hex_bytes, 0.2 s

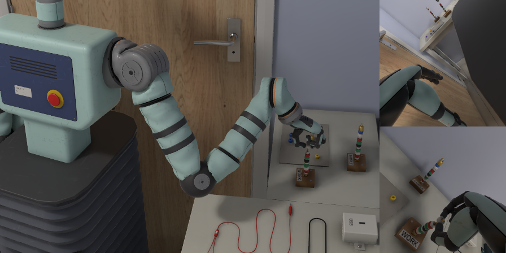R 276 992 1304, 0 100 0, 98 0 -19, 4, tips 15 27 90, 16 49 91, 6 37 56. L -328 1021 1592, 0 100 0, -100 0 0, 81, tips 13 10 103, 18 -89 104, 3 -90 105. Base. Camera 1102, -2 57 82, 100 4 0

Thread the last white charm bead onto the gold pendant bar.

800800800800800800F287FF7D98087FB822811800800800800800800800800800000800800800800800800800800800800800800
